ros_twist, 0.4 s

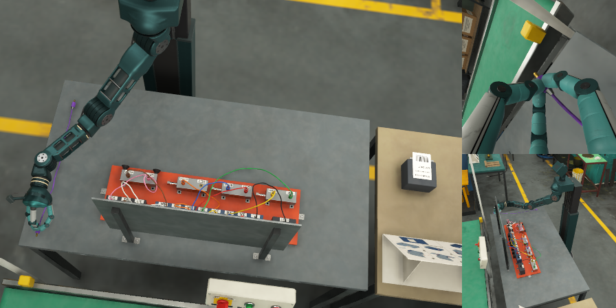R 743 -320 80, 79 2 -62, -61 -2 -79, 1, tips 0 0 148, 11 7 151, -12 7 151. Base. Camera 1126 323 1927, -39 1 -92, -13 99 6

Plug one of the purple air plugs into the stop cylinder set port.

twist: {linear: {x: -0.001, y: 0.002, z: 0.076}, angular: {x: 0.00, y: 0.00, z: 0.00}}
gripper: {position: 0.016}
thumb: {thumb_x: 0.000, thumb_y: 0.000, thumb_z: 0.000}
index: {index_x: 0.000, index_y: 0.000, index_z: 0.000}
middle: {middle_x: 0.000, middle_y: 0.000, middle_z: 0.000}
cmd_vel: {linear: {x: 0.000, y: 0.000}, angular: {z: 0.000}}
